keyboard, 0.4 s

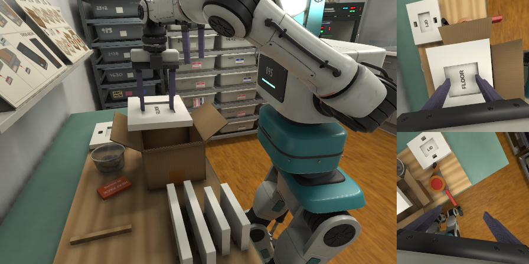R -21 160 1024, 0 100 0, 42 0 91, 128. L -137 245 676, -8 100 3, 97 7 25, 77. Base. Camera 488, -2 45 89, 100 3 0

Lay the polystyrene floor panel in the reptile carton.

L> d23 f41 s2 i1 j2 z3
